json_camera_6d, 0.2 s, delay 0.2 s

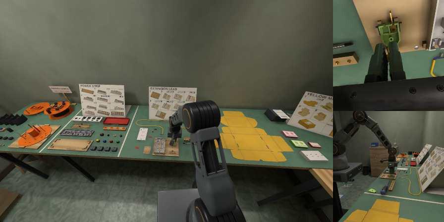R 56 205 816, 0 76 65, -100 -4 5, 7. Base. Camera 745, 0 -76 -66
{"arm": {"position": [0.056, 0.205, 0.816], "rotation": [-0.059, 0.650, -0.758, -0.998, -0.037, 0.046], "gripper": 0.007}, "base": [0.000, 0.000, 0.000]}

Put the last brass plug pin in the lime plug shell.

{"arm": {"position": [0.055, 0.233, 0.803], "rotation": [-0.059, 0.650, -0.758, -0.998, -0.037, 0.046], "gripper": 0.000}, "base": [0.000, 0.000, 0.000]}
